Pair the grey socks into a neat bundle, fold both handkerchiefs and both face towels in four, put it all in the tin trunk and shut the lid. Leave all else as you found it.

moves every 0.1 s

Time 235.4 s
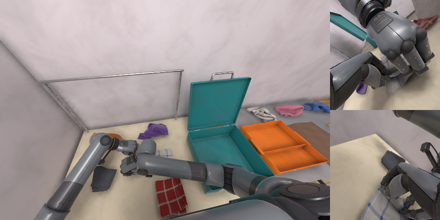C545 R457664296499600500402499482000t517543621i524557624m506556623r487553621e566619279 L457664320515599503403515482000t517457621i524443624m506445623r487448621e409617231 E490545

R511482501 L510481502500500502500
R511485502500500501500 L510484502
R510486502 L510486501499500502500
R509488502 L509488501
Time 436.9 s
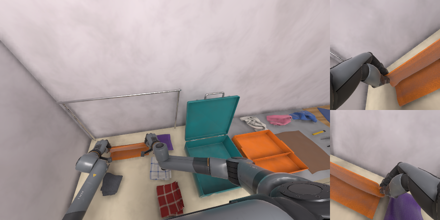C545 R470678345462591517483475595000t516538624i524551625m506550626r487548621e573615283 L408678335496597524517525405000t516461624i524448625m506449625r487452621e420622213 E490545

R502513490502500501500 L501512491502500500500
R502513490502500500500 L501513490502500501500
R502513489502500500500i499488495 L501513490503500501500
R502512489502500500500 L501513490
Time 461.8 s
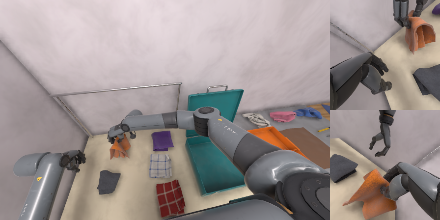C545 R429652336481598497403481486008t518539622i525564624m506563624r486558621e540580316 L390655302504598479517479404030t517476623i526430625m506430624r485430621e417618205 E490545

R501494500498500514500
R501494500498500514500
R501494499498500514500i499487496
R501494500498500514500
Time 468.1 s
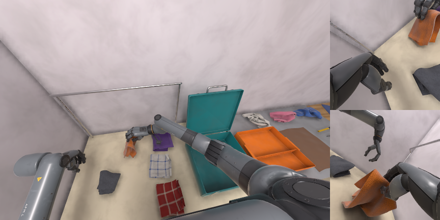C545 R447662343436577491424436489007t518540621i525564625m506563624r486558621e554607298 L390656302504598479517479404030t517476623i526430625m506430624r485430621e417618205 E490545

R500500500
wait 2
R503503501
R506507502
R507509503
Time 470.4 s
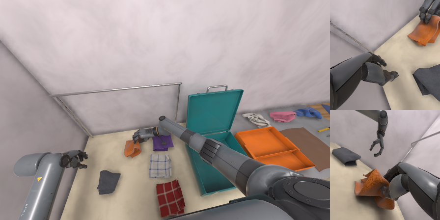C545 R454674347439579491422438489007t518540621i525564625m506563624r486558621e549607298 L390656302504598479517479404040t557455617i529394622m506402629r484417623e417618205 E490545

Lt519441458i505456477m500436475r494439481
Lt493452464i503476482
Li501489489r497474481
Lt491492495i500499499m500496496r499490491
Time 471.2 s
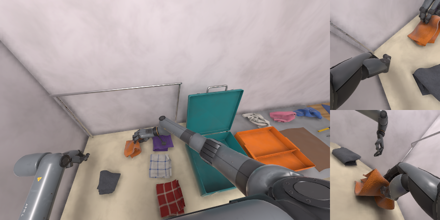C545 R454674347439579491422438489007t518540621i525564625m506563624r486558621e549607298 L390656302504598479517479404000t550423587i526427629m506438611r485429614e417618205 E490545

Lt470539495m500536458r504551448
Lt480525496
Lt490510495i500502499m500502493r500502487
Lt490506494i500495502m500500495
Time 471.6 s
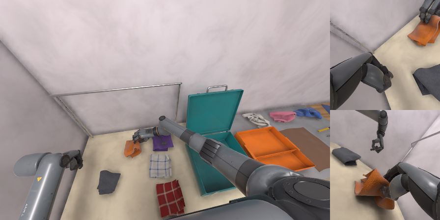C545 R454674347439579491422438489007t518540621i525564625m506563624r486558621e549607298 L390656302504598479517479404000t535451587i523464619m506456578r487460568e417618205 E490545

L506501501502500500500t491505496i501492503
L517503504504499501500t491505494
L525505505506499501500t492504494i501489505
L527505506507499502500t492505496i501486507
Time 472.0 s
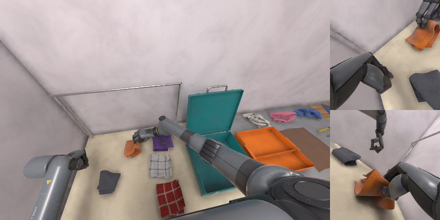C545 R454674347439579491422438489007t518540621i525564625m506563624r486558621e549607298 L396657303503599485518484403000t535453586i522469615m506456575r487460567e421619203 E490545

L527506506507498502500t492505494i501487507
L527506506508498502500t493506495i501484508
L526507506508499501500t493506494i501486507
L526506506507499501500t493507495i501484507
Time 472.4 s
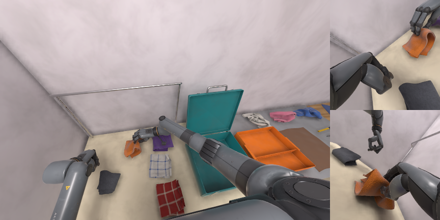C545 R454674347439579491422438489007t518540621i525564625m506563624r486558621e549607298 L409660307501600497521497402000t535454586i522470615m506456575r487460567e430620198 E490545

L527506506507499502500i501485507
L527506506507499502500t494507495i501482509e521500492
L527506506507498501500t494507495i501483509e513498491
L526506506507498501500t494508495i502481510e507497490
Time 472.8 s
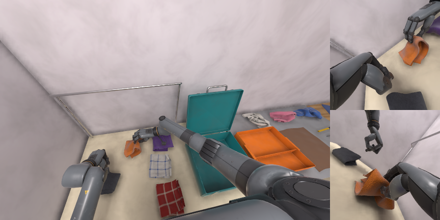C545 R454674347439579491422438489007t518540621i525564625m506563624r486558621e549607298 L419662309498600506523506403000t535455586i522471614m506456575r487460567e438620195 E490545

L526507506508499502500i501483509e505497491
R500500500 L526507506508499502500t494507495i502481510e506497492
L525508507507499501500t497502497i501492504e507499496
L521512508507498501500t498500498i500497501e507500499
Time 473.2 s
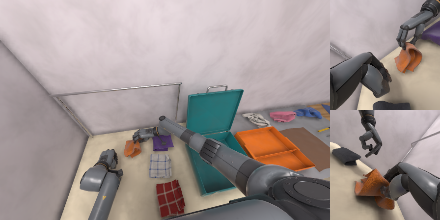C545 R454674347439579491422438489007t518540621i525564625m506563624r486558621e549607298 L431665313496598518525519405000t529459582i524452624m506456575r487460567e441619193 E490545

L517516509507498502500t498500498i500501500e507501502
L515517510507498502500t497499498e509502503
L515516510507498502500e512503505
L516516509507499502500t498498499e514503506
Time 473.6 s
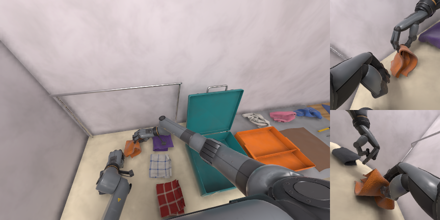C545 R454674347439579491422438489007t518540621i525564625m506563624r486558621e549607298 L438672318492596528527529408000t526459581i523453624m506456575r487460567e445620194 E490545

L516515510507499502500i500499500e516502507
L516515510507498502500t499499499e517502508
L516516510507498502500t499499499i500501500e517503509
L516516510507498502500e512503510
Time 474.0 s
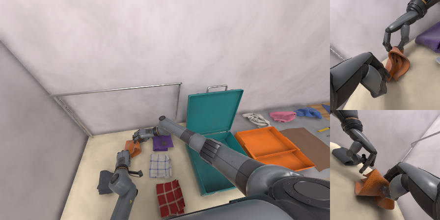C545 R454674347439579491422438489007t518540621i525564625m506563624r486558621e549607298 L444678322488593536528538412000t525457581i524452624m506456575r487460567e452621197 E490545

L513512507505499501500e505503508
L506506503t499499500i500499500
L501501501501500500500i500499500
hold
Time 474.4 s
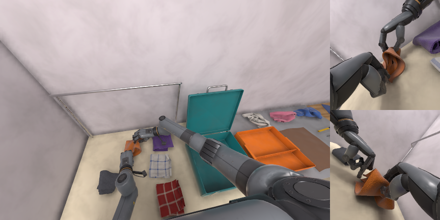C545 R454674347439579491422438489007t518540621i525564625m506563624r486558621e549607298 L447681324487591540529542414000t524457581i523453624m506456575r487460567e453622199 E490545

hold
hold
hold
L500503501502501501500e491501501
L500506502504502501500e481502503
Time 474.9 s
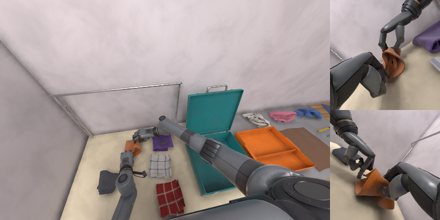C545 R454674347439579491422438489007t518540621i525564625m506563624r486558621e549607298 L447682324486590542527544414000t523457581i523453624m506456575r487460567e452622200 E490545

L500508503504502501500e475502504
L499508503504502501500
L499506502
L500505500501501500500e485501504
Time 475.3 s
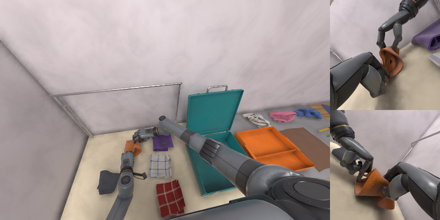C545 R455674347439579491422438489007t518540621i525564625m506563624r486558621e550607298 L447685325486588546525548416000t523457581i523453624m506456575r487460567e443623202 E490545

L501504500e486501504
L499504500e489500504
L497503498
L494501495
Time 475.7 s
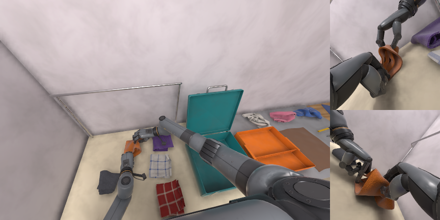C545 R454674347439579491422438489007t518540621i525564625m506563624r486558621e549607298 L447686325487588546525548416000t523457581i523453624m506456575r487460567e438623203 E490545

L493500494
L493500495i500499501
L493500496
L492500496
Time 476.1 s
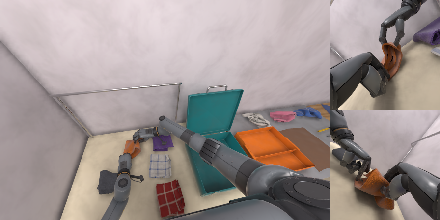C545 R454674347439579491422438489007t518540621i525564625m506563624r486558621e549607298 L443686323487588546525548416000t523456581i524452624m506456575r487460567e436622201 E490545

L492500496
L493500497i500501500
L496498497
L499495498
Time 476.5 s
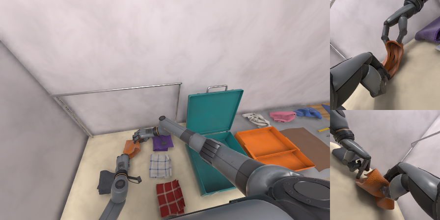C545 R454674347439579491422438489007t518540621i525564625m506563624r486558621e549607298 L441686321487588546525548416000t523456581i524452624m506456575r487460567e434621199 E490545

L500494498
L501493498
L502492495
L503491491
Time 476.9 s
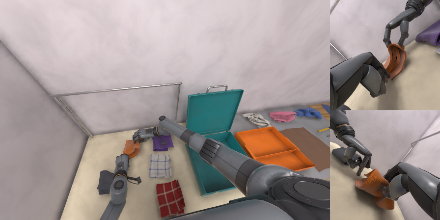C545 R454674347439579491422438489007t518540621i525564625m506563624r486558621e549607298 L441683320487588546525548416000t523456581i524452624m506456575r487460567e436621197 E490545

L503490489
L503490490
L502493494
hold
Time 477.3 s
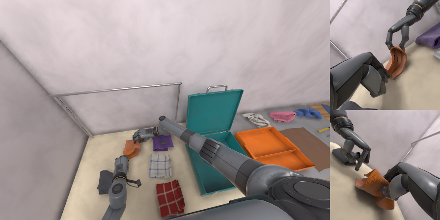C545 R454674347439579491422438489007t518540621i525564625m506563624r486558621e549607298 L442679316487588546525548416000t523456581i524452624m506456575r487460567e437619192 E490545

hold
hold
hold
R503503500501500498500
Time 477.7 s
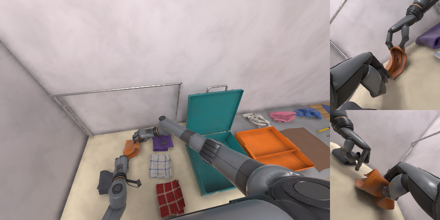C545 R455674347439579491422439489007t518540621i525564625m506563624r486558621e549607298 L442679316487588546525548416000t523456581i524452624m506456575r487460567e437619192 E490545

R506507500501500496500
R507509500501500495500
R506509500501500495500
R505508500501500496500
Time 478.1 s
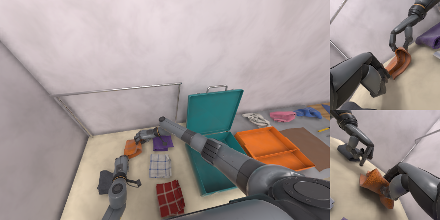C545 R457678347445583492418444488008t518540621i525564625m506563624r486558621e551607298 L442679316487588546525548416000t523456581i524452624m506456575r487460567e437619192 E490545

R505507499500500496500t501513495
R504506499500500495500
R504506500501500495500
R503503501501499495500t501512495i499488496
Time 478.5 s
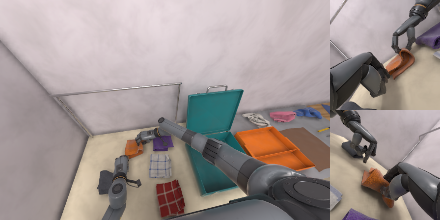C545 R459681347451587493414450488008t518539622i525563625m506563624r486558621e552606299 L442679316487588546525548416000t523456581i524452624m506456575r487460567e437619192 E490545

R502500500501499495500t501511496
R501498500501500495500t500507498i499491498m500496499r500501500
R501499500501501496500t499497500i500497499m500500499r500505500
R501498500501500496500t499488502i500505500m500506501r499508500e506495506
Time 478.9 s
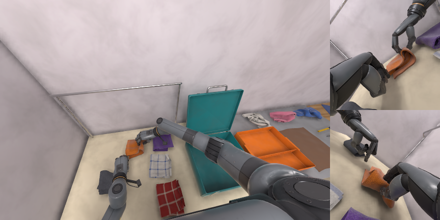C545 R460681347457590494411456487012t517535623i525563625m506563624r486561621e554606300 L442679316487588546525548416000t523456581i524452624m506456575r487460567e437619192 E490545

R501498500500500495500t499492502i500501500m500502501r500505500
R501498500500500495500t500488501i501507500m500507501r499508500
R501499500501500495500t500495500i500502500m500501500r500503500
R502498500501500493500t500493500i501506500m500506500r499507500
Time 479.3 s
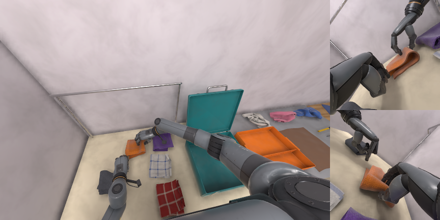C545 R461680347463593494408462487028t517524624i525569625m506569625r486568621e556603302 L442679316487588546525548416000t523456581i524452624m506456575r487460567e437619192 E490545

R504497501502500491500t500500499i500501500m500501500r500502500
R504496501502500490500t500495500i501506500m500506500r499506500
R504496501501500489500t500499500i500501500m500501500r500501500
R503496500501500489500t500494500i501506500m500506500r499506500
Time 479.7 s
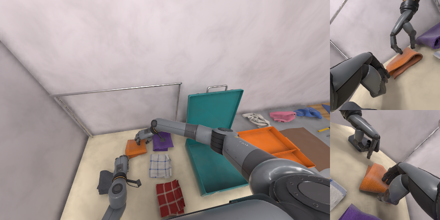C545 R463679347477597496404476486036t517520624i526573625m506573625r485573621e559598306 L442679316487588546525548416000t523456581i524452624m506456575r487460567e437619192 E490545

R503496501502500489500t500490500i501510500m500510500r499510500
R502494500502500492500
R502490500501500495500
R501489500500500497500
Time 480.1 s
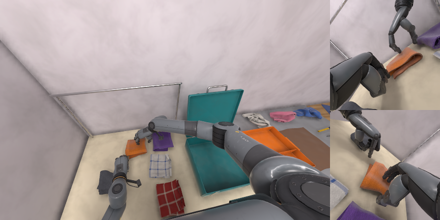C545 R465676348489599499402489486056t516511624i527583625m506583625r484583621e560593309 L442679316487588546525548416000t523456581i524452624m506456575r487460567e437619192 E490545

R500488500500500497500e502488507
R501488500500500496500
R501488500501500496500
R500489499501500497500
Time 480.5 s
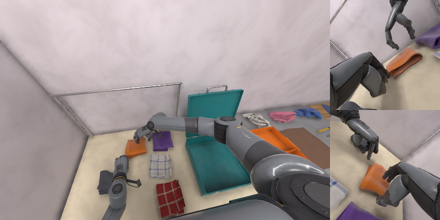C545 R465671347495600499401495486056t516511624i527583625m506583625r484583621e561589312 L442680316487588546525548416000t523456581i524452624m506456575r487460567e437619192 E490545

R500489500500500497500
R501493500
hold
R500500500
hold
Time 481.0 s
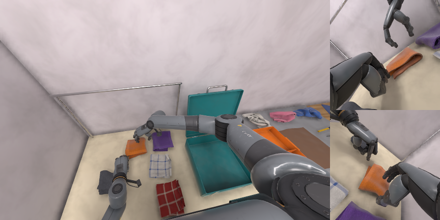C545 R465669348497600499401497486056t516511624i527583625m506583625r484583621e561587313 L442679316487588546525548416000t523456581i524452624m506456575r487460567e437619192 E490545

hold
hold
R495500499t500499500i500501500m500501500r500502500 L498490497498500500500
R490501497500499499500t500498500i500502500m500502500 L495481494496501499500
R489501496t500497500i500502500m500502500r500503500 L494476492495501498500
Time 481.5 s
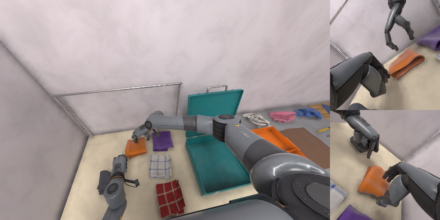C545 R462669347497600499401497485058t516509624i527584625m506584625r484584621e559587313 L441674315488589543525545414000t523456581i524452624m506456575r487460567e440618190 E490545

R489502497501500499500i500502500m500502500 L494476492495500498500
R489502497t500498500i500502500m500502500r500502500 L495477493495501499500
R489503497t500497500i500503500m500503500r500502500 L496479494495501499500
R487508497r500502500 L498487496
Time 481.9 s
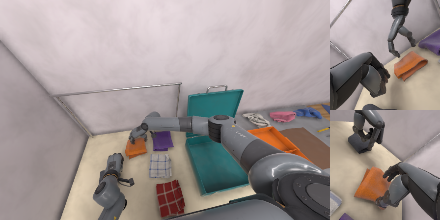C545 R458670346498600500401498485064t516506624i527587625m506587625r484587621e555588313 L439665312491592537525538411000t523456581i524452624m506456575r487460567e434615186 E490545

R484513496500499499500t500497500i500502500m500503500r500502500 L500495498498500500500
R483516496r500502500
R484515496500499500500i500501500
R491509498
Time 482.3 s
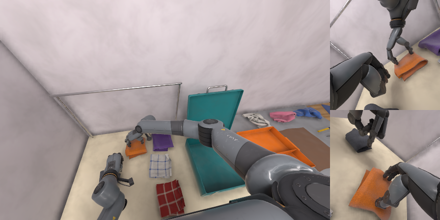C545 R451676344499600499401499484068t516504624i527588625m506589625r484589621e546591311 L439665311490593536525537410000t523456581i524452624m506456575r487460567e433615186 E490545

R497503499
L500500500
hold
hold
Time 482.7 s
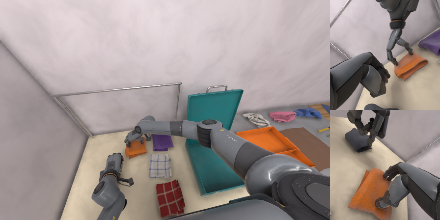C545 R451677344499600499401499484068t516504624i527588625m506589625r484589621e544591310 L439665311490593536525537410000t523456581i524452624m506456575r487460567e433615186 E490545

hold
L499500500
L494500500499499500500
L482501501498497502500
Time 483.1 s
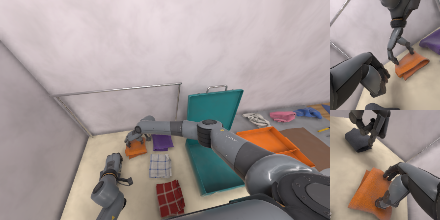C545 R451677344499600499401499484068t516504624i527588625m506589625r484589621e544591310 L437665311490593535525536410000t523456581i524452624m506456575r487460567e432615186 E490545

L468502501495494503500e497503505
L456502501492492503500e496504508
L449502499490491502500e492504510
L444502496487491502500e488504512
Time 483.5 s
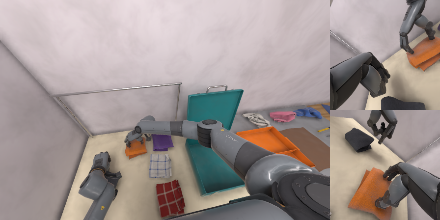C545 R451677344499600499401499484068t516504624i527588625m506589625r484589621e544591310 L417666311483596521535526410000t523456581i524452624m506456575r487460567e430616189 E490545

L444500493485492500500e487504514
L449497491484494498500e487504515
L456495490484498496500e487503515
L465492490485502493500e487503515
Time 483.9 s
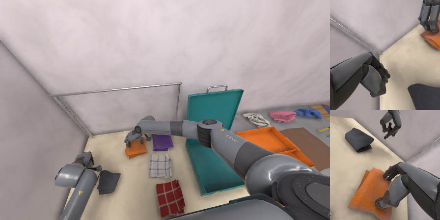C545 R451676344499600499401499484068t516504624i527588625m506589625r484589621e545591310 L396665306486599498540503409000t523456581i524452624m506456575r487460567e424617195 E490545

L475489491487505491500e487502515
L484487492488508491500e488501515
L490485494491510491500e489501514
L495485496494510491500e490500512
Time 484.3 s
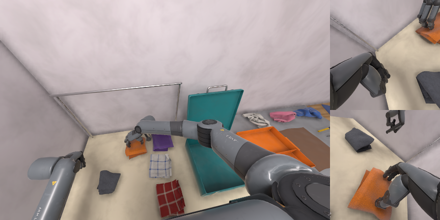C545 R451676344499600499401499484068t516504624i527588625m506589625r484589621e545591310 L390659303499599483528484405000t523456581i524452624m506456575r487460567e419618201 E490545

L498486497496509492500e492500510
L500489498497508495500e494500508
L500493499498505497500e496500505
hold
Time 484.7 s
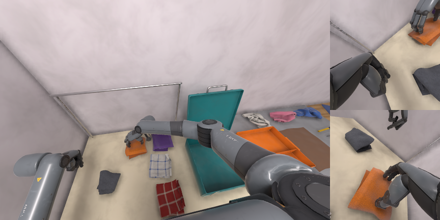C545 R451676344499600499401499484068t516504624i527588625m506589625r484589621e545591310 L390655302504598480517479404000t523456581i524452624m506456575r487460567e416618204 E490545

hold
hold
hold
R500504500
R500509500
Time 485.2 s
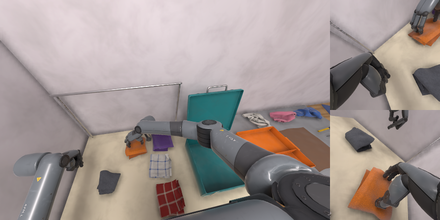C545 R451678344499600499401499484068t516504624i527588625m506589625r484589621e544592310 L390655302504598479518479404000t523456581i524452624m506456575r487460567e416618204 E490545

R500511500
R500511500
R500511500
R500510500t501500500
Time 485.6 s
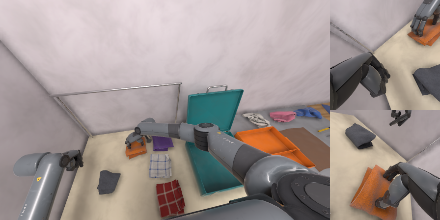C545 R451682344499600499401499484068t516504624i527588625m506589625r484589621e541594308 L390655302504598479518479404000t523456581i524452624m506456575r487460567e416618204 E490545

R501507500
hold
Ri500501500
Rt500502500i500499500m500498500r500498500
Rt500504500i500498500m500499500r501494500
Rt500511500i500494500m500497500
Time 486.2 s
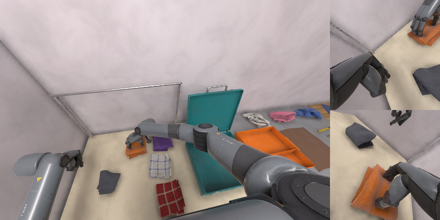C545 R450683344498600500401498484067t517505624i527588625m506589625r484587621e540594308 L390655302504598479518479404000t523456581i524452624m506456575r487460567e416618205 E490545

Rt501517499i499490500m500495499r500495500
Rt501517499i499489500m500494499r500497500
Rt501513499i499490500m500493500r500495500
Rt500507499m500494500r501494500
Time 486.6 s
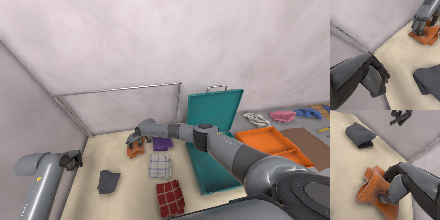C545 R450683344498600500401498484044t517521623i527580625m506582624r484581621e540594308 L390655302504598479518479404000t523456581i524452624m506456575r487460567e416618205 E490545

Rt500501500i500496500m500497501r500497500
Rt500494501i500501500m500500501r500501500
Rt500490501i500504500m500502501r500504500
Rt500490500
